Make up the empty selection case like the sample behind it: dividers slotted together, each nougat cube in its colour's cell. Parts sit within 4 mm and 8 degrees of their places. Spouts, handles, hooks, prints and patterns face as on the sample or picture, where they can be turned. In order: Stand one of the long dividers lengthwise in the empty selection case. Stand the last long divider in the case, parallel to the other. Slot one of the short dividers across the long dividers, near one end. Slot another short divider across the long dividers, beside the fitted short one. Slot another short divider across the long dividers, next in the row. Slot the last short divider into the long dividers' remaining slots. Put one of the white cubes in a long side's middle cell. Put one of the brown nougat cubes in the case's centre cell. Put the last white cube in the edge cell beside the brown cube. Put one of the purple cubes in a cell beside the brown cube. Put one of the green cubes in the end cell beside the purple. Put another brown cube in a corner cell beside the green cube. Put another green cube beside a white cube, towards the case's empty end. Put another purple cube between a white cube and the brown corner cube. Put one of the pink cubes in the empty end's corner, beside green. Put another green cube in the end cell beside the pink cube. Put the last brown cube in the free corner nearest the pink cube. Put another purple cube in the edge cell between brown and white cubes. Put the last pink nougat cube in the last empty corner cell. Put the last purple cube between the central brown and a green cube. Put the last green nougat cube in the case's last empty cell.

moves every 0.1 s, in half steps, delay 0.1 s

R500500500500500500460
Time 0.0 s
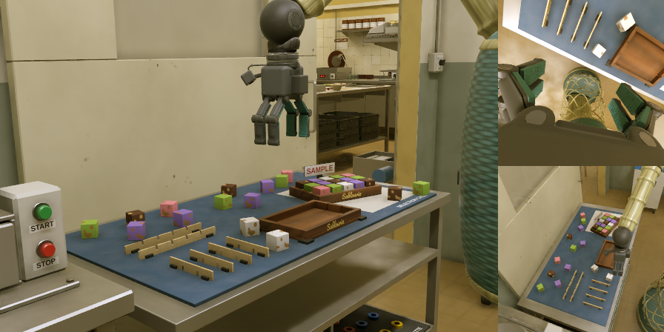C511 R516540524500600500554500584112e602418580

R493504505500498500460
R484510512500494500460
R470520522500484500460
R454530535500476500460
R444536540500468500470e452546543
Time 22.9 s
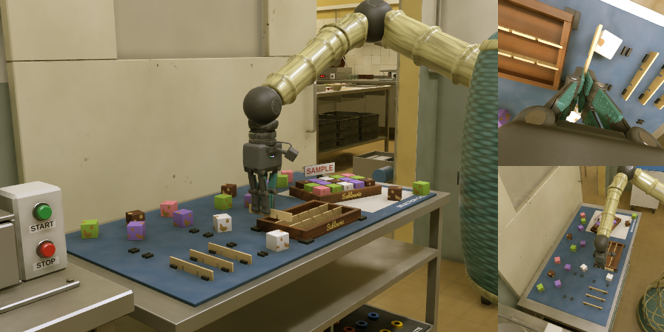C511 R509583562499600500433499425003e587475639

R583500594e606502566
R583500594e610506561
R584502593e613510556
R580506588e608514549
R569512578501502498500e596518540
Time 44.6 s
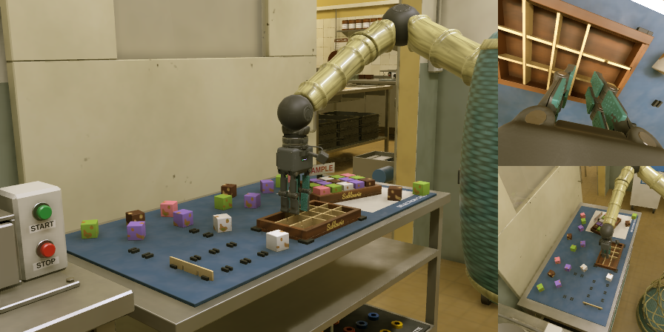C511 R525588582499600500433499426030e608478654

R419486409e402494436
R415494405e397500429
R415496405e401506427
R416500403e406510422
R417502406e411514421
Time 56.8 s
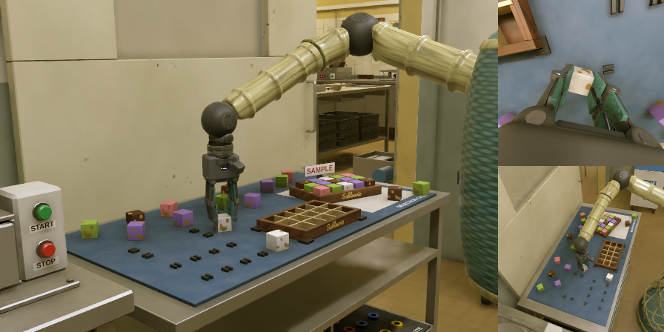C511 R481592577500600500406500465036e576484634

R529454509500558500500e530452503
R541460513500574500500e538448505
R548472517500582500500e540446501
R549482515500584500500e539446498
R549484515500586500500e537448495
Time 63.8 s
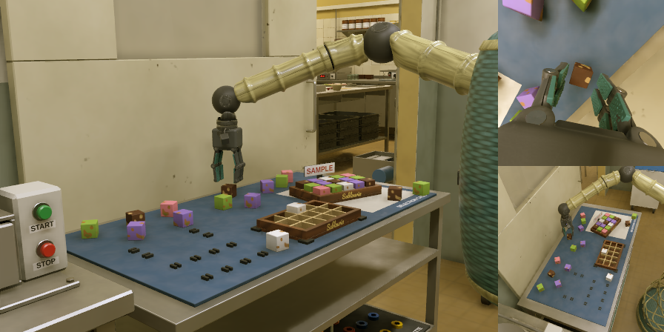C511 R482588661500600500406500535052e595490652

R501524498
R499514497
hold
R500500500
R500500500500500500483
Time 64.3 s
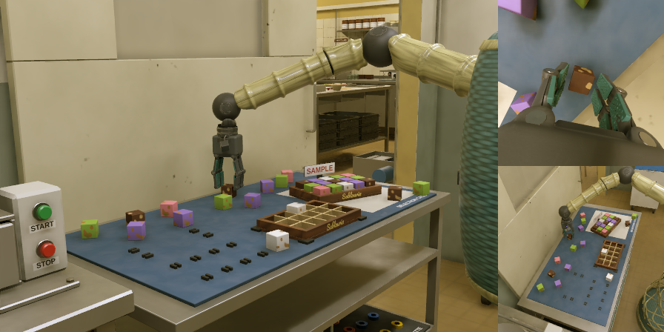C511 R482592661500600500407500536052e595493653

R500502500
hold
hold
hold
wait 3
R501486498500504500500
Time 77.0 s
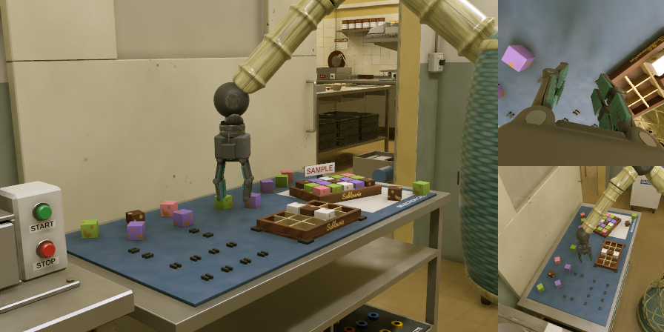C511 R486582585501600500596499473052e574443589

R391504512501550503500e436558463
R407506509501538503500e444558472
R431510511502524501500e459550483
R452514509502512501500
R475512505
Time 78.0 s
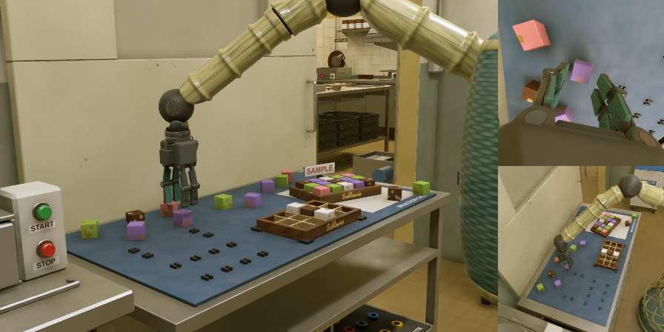C511 R455585588500600500575500434052e555462581

hold
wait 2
R502508501500498500500
R503518504500496500500
R503528504
R501530503500498500500
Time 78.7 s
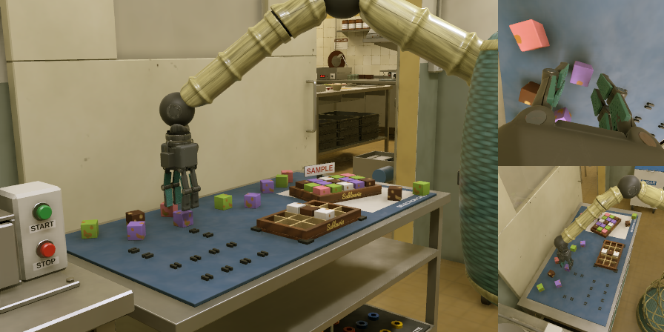C511 R455588589500600500576500435052e555463581

R500522500
R501514498
hold
R500502500
R500500500499500502483
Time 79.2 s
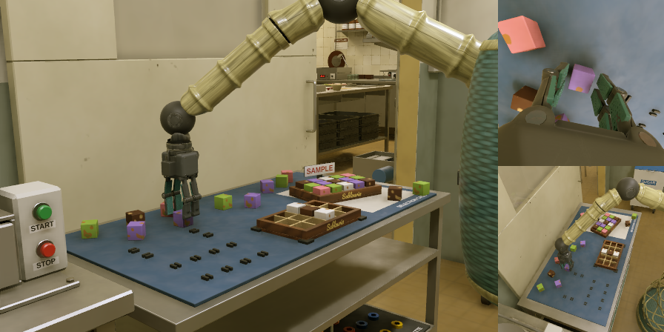C511 R455593589500600500577500436052e553466582

hold
R500500500500500500500
hold
hold
hold
hold
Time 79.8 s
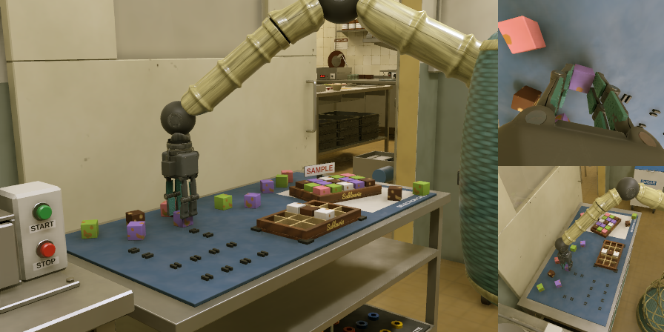C511 R455593589500600500577500436036e554466582

hold
R501488498500496500500
R504472500500488500500
R515450501500472500500
R533438502500454500500e542452532
R557438503500436500500e559442547
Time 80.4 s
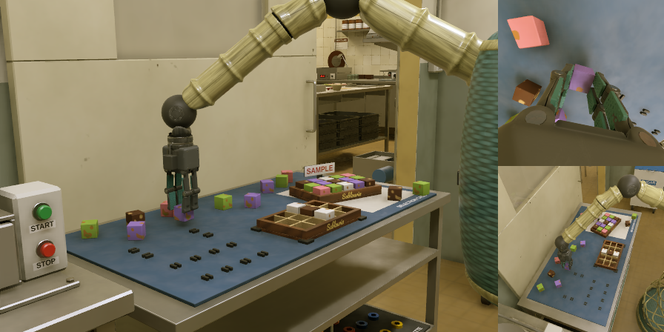C511 R457587589500600500583500444036e556462583

R577452505501424498500e566444558
R583470506501418498500e568454564
R581484505501416498500e564466566
R580494504499414497500
R578500503499414497500
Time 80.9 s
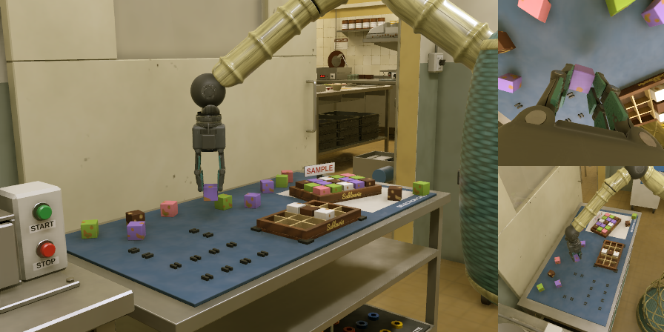C511 R476576590499600501599501512036e574448598

R575500504499416497500e558494570
R575500504499416497500e559500572
R574502506498416499500e560504571
R572502505500416500500e560508566
R573500503501416498500e560512566
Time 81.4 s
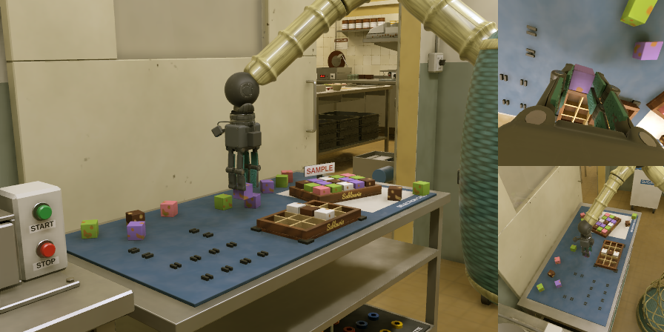C511 R497576592499600500559501581036e590446617

R576498502501416498500e561514564
R579500506499416497500e564514562
R581502505499416497500e567518561
R586502505501416498500e572520561
R591500503500418500500e576520557
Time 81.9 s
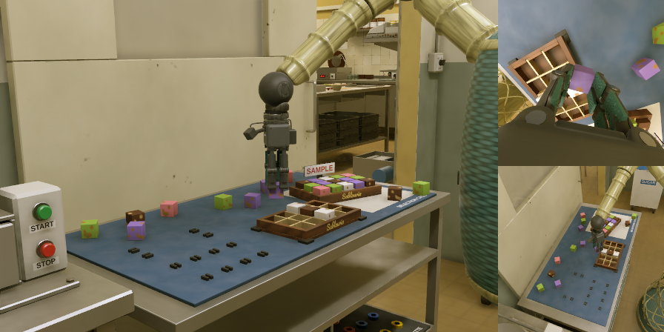C511 R518576593500600500482500598036e608449635

R591502503499428497500e575518551
R584506504501440498500e566518542
R564510503501460498500
R546512502499478497500
R527512501499490497500
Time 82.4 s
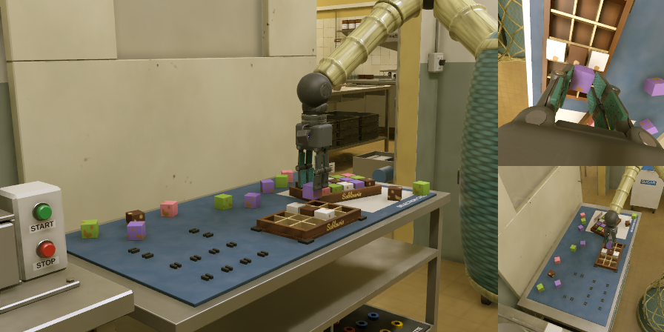C511 R541577594499600500428499570036e627454647

R513510500
hold
hold
hold
hold
hold
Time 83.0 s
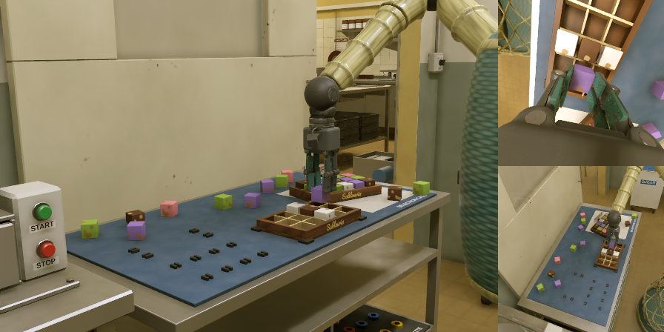C511 R545579595500600500425500567036e629455649

R499514497
R497528496
R496540498
R498544499e477520506
R501536498
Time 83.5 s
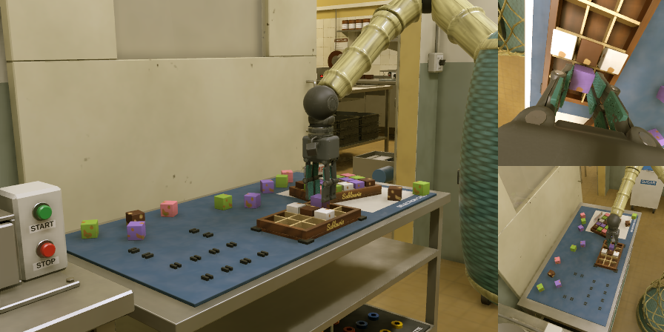C511 R544586594501600500425501567036e625456648

R502522501499500502516
R500508500
hold
hold
hold
hold
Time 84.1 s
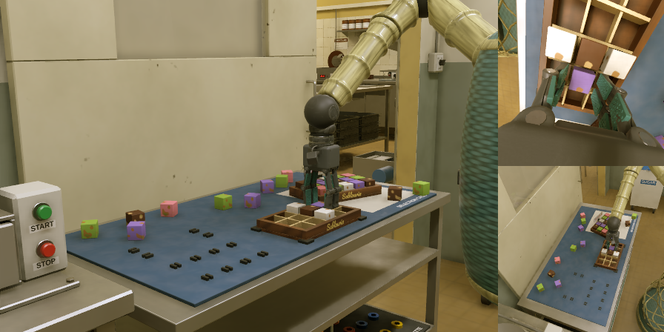C511 R544590594500600499425500567052e622459649

R500486500
R499466502
R497436510500496500500e540480501
R495416527501492498500e558482506
R487434566501488498500e561504521
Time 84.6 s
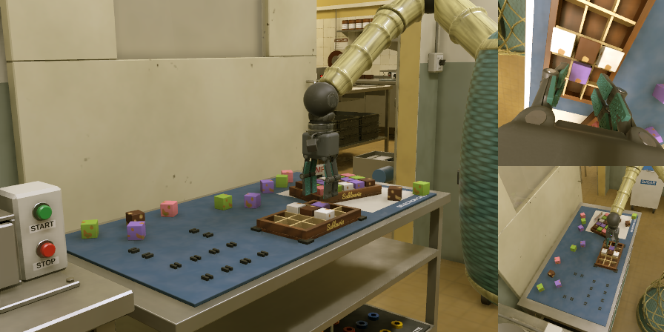C511 R544580596500600500424500565052e627456649

R481464603500484500500e555526532
R476488625500482500500e546538536
R475498627500480500500e535542532
R475500627503478499500e525542529
R475500627503478499500
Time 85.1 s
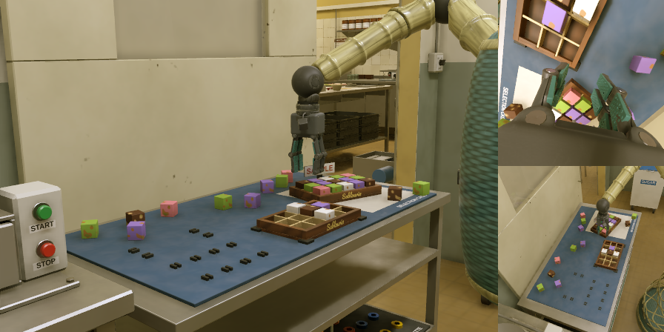C511 R538573626500600499414501552052e641463657

R475502627502478501500
R474502629502476501500
R474500629502476501500e501538519
R473502626502478501500e492540519
R473502626502480501500e484536514
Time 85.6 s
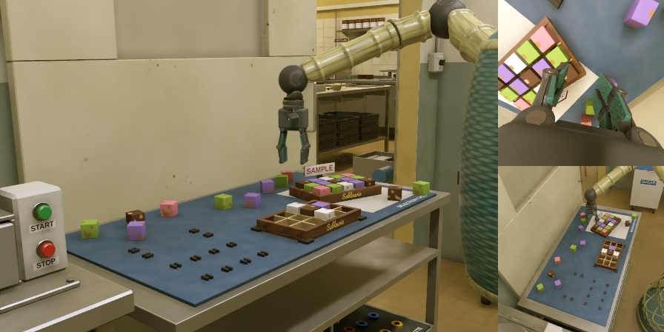C511 R531573661500600499405500532052e644473663

R474504625503482499500e476532510
R476520612503486499500e470536509
R479538593504488502500
R488550557504492502500
R495550522502496501500
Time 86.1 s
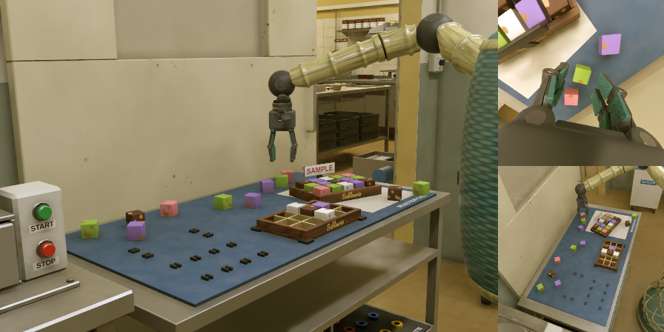C511 R525579691500600499402500518052e638484667

R498536504
R498518499
R498506499
hold
hold
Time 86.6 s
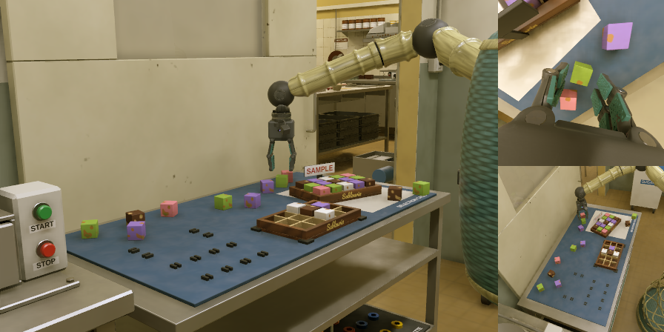C511 R524586692500600499401500517052e635487667

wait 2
R501506498500498500500
R499516497
R498526499
R500528500e495516504
R501522498e498512504
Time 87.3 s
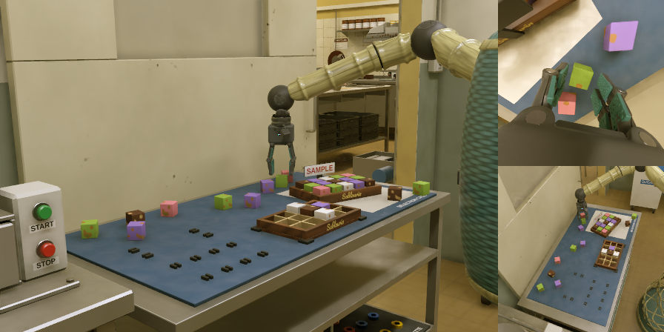C511 R524590692500600499401500516052e634488668

R501512498e501508503
R499504497
hold
R498500499502500501483
R500500500
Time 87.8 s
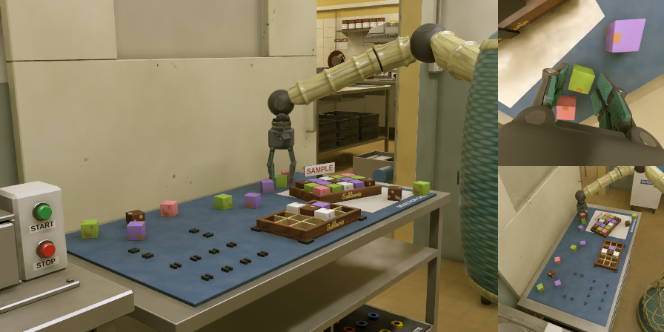C511 R524592692500600500401500516052e634491668

R501500498
hold
hold
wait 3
R501484498
R501464498499502497500
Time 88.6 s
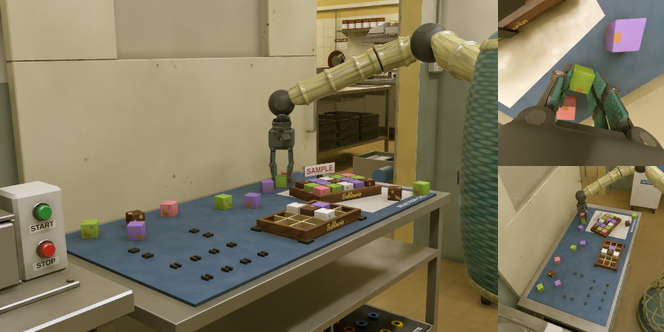C511 R524593692499600500401499516036e634490668

R501430494500506500500
R501406485500508500500e521460491
R510398460500512500500e531454489
R519410435500516500500e537450486
R528446406501520498500e542454486
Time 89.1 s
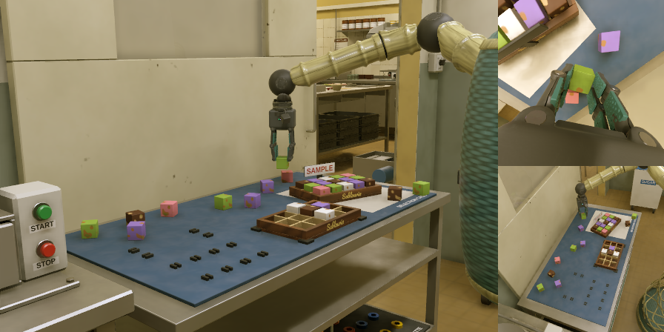C511 R526574688499600500403499523036e639481666

R535482383499522497500e538462489
R536500374498522499500e535466489
R538502373498522499500e527468487
R539500371498522499500e521468486
R538500370498522499500e513468484
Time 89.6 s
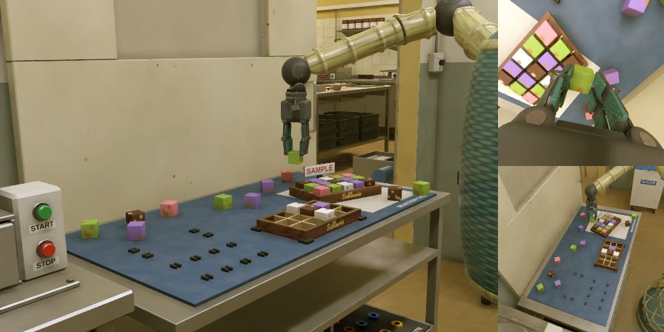C511 R535567658500600501409499541036e649471663

R537500372498522499500e505466482
R537500372498522499500e500464479
R537500372498520499500e492464477
R537504375498518499500e484464475
R534520386498516499500e473470479
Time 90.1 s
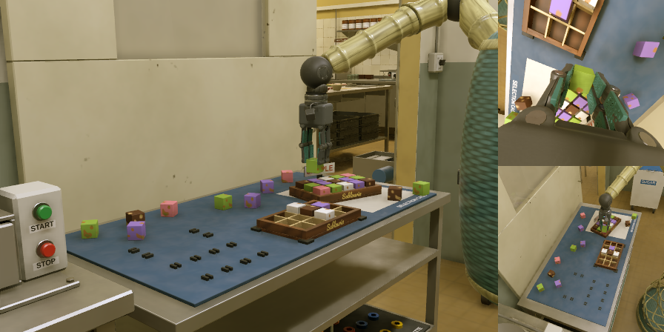C511 R546567623500600501419499559036e650460657

R528538406498512499500e462482482
R515550442496508498500
R507550474
R502538492
R501520498499500502500
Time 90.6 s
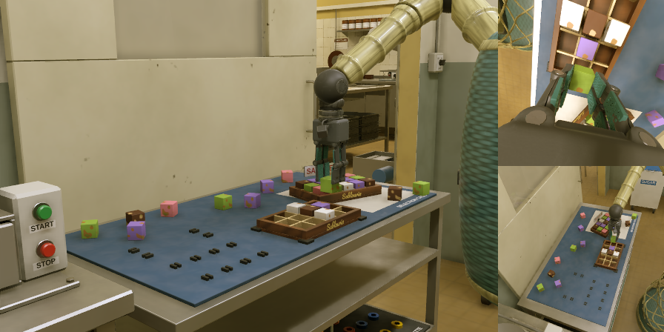C511 R552577603501600500425500567036e642456653

hold
R501500498
hold
hold
hold
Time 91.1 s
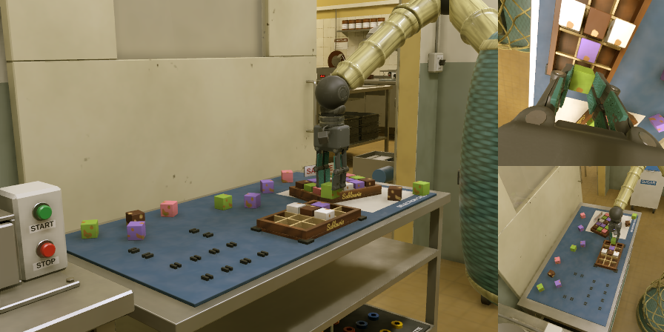C511 R552579603500600500425500567036e641457653

R498514499
R496530498
R498542499e474518506
R501544498e476520507
R501536498e479516505
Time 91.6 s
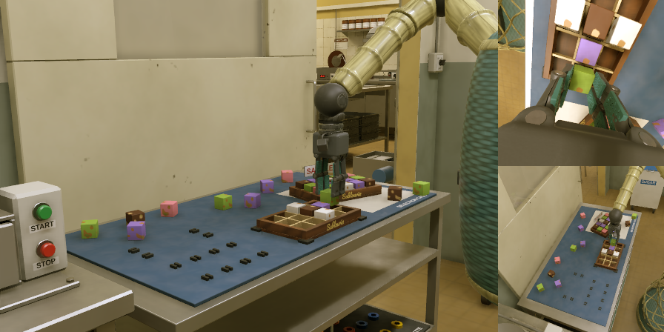C511 R552585603500600500425500567036e637459654

R501522498500500500516e487510502
R498508499
R500502500
hold
hold
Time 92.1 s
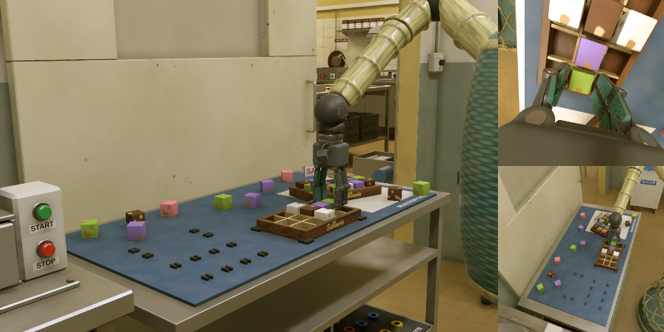C511 R552591603500600500425500567052e634461655

hold
R501486498
R505472503
R528464520500496500500
R557464542500490500500e600506522
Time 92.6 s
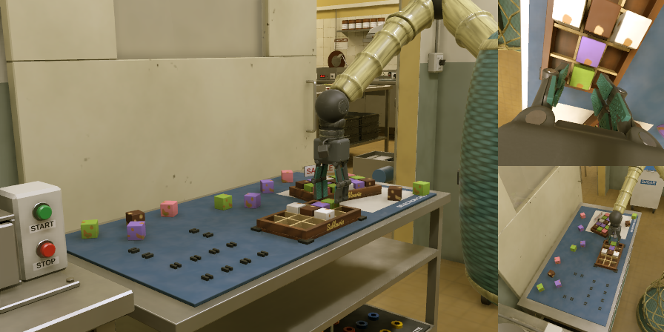C511 R553587603500600500425500566052e636460654

R582474560500484500500e631526531
R594486571500480500500e645540530
R599494573501478498500e652552525
R597498573501478498500e653566519
R592500570501478498500e646574510
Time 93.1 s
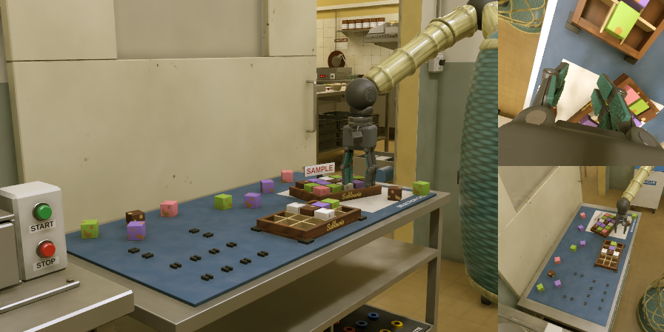C511 R576582621499600500415500553052e672468662

R588502565501480498500e638582501
R576504557502484496500e623590500
R567504549502486496500e604596497
R560506546502488496500e594604494
R548510537e575618495
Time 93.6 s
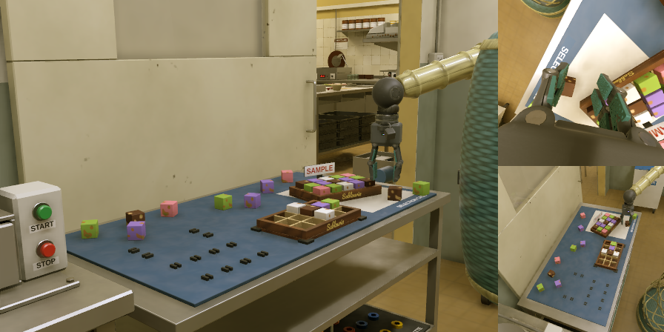C511 R597582638499600499407500538052e709494663

R538512527501496498500e555634495
R525512518e534606496
R511510508e513554498
R504506502e500512500
R501502498
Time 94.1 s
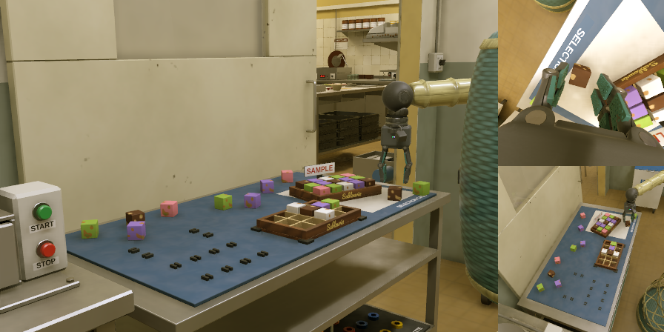C511 R605585643499600499406500535052e723524661

hold
hold
hold
hold
hold
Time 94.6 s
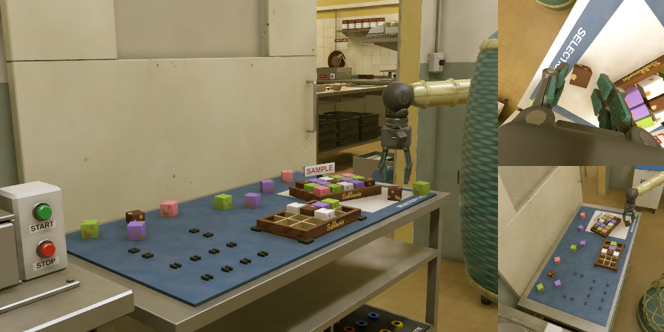C511 R605586643500600500407500536052e724524661

hold
R497508496
R498516492
R499524493e499504502
R499528497e499512502
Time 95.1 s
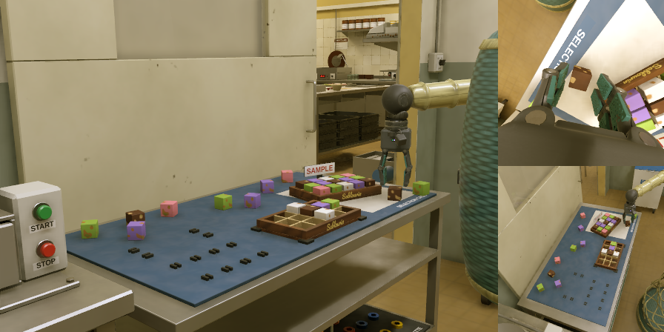C511 R604588642500600500407500536052e723523662

R500522500500502500500e499510502
R500514500e502510501
R499506497e500504500
hold
hold
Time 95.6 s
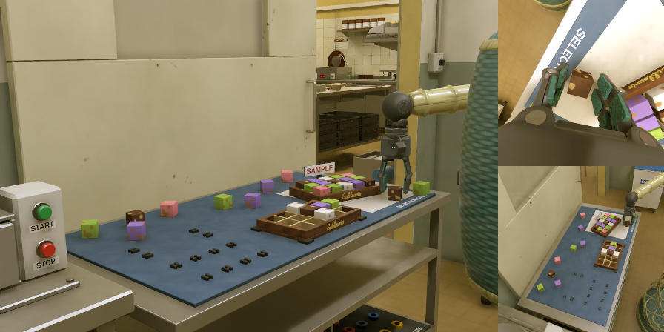C511 R605592642500600500407500536052e723525662

R500500500500500500483
hold
hold
hold
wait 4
R499486497502496501500
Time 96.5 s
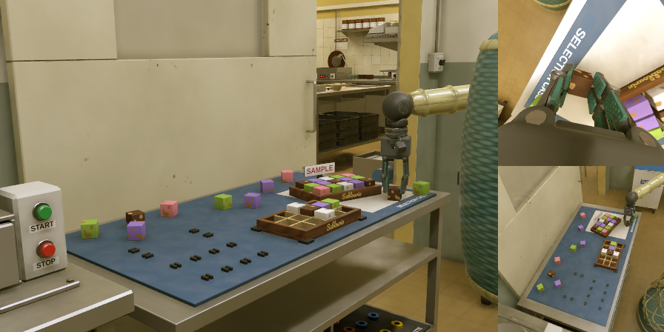C511 R605592642500600500407500536036e723525662

R495468493502490501500
R483446482500480500500e479462509
R468432467500468500500e458426514
R452444449500458500500e432396518
R442458439500452500500e412380516
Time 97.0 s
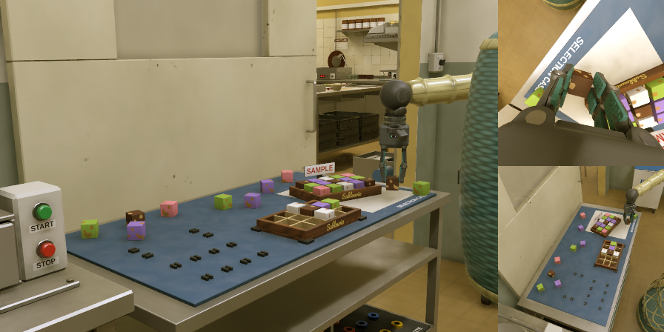C511 R601582638500600500402500522036e718517664

R437474432498448499500e398382513
R430486426500442500500e386392509
R424494421499436502500e373404505
R420498416499434502500e362416499
R416498412499434502500e354428492
